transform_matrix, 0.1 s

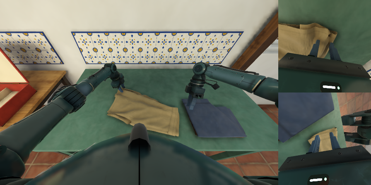R 415 -291 927, -48 10 -87, -86 16 49, 33. L 629 132 843, 8 -23 -97, 96 -26 14, 32. Base. Head 0 48. Camera 108 0 1381, 67 0 -74, 0 -100 0
right matrix: -0.192 -0.855 -0.481 0.415 -0.981 0.163 0.103 -0.291 -0.009 0.492 -0.870 0.927; gripper: 0.033
left matrix: 0.282 0.956 0.077 0.629 0.939 -0.258 -0.228 0.132 -0.198 0.137 -0.971 0.843; gripper: 0.032
base: 0.000 0.000 0.000
head: 0.002 0.838

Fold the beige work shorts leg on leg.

left matrix: 0.282 0.956 0.079 0.631 0.939 -0.259 -0.226 0.129 -0.196 0.138 -0.971 0.839
